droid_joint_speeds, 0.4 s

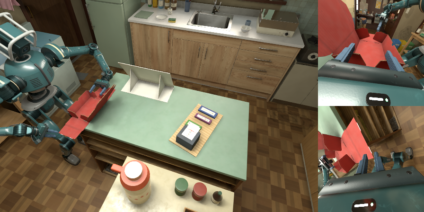R joints 105 93 -127 130 -82 40 -135, 345 -259 898, 29 56 -78, -24 -74 -63, 20. L joints 55 65 -80 100 -14 53 -112, 411 146 949, 0 -99 -13, -100 0 -6, 89. Torso joints 387. Base. Camera 1269 -648 1945, -25 62 -74, 93 37 -1

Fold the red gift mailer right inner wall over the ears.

[-0.34, -0.25, -0.19, -0.18, -0.20, -0.55, -0.01, 0.82, 0.01, 0.01, 0.00, 0.01, 0.00, 0.00, 0.01, 0.18, -0.004, 0.000, 0.000, 0.000]
